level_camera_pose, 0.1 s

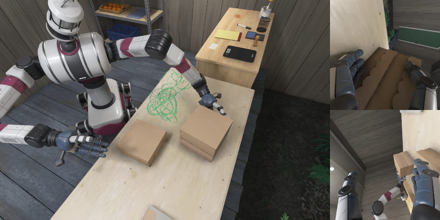R -280 565 313, 98 8 -16, -4 97 23, 126, tips 0 -75 145, 23 74 147, 0 74 147, -23 74 147. L 246 737 542, 40 47 -79, 29 -88 -38, 99, tips 0 59 145, 23 -58 147, 0 -58 147, -23 -58 147. Camera 806, -4 76 64, 100 5 0
R430641328598508484496597523126t500500500i500500500m500500500r500500500 L562684386540547421529412462099t500500500i500500500m500500500r500500500

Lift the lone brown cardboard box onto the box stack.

R432643329599504484499598518126 L554684377537547420527412461100i500499500m500499500r500499500
